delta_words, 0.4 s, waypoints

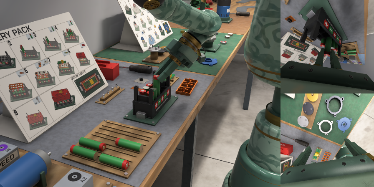R 193 263 1294, 0 100 0, 98 0 20, 110. L 60 361 897, -67 71 -24, 33 0 -94, 20. Base. Camera 467, 0 42 91, 100 0 0

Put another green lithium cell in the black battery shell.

R right 0 L right 1 down 32 tipright 1 close 8 B500500500
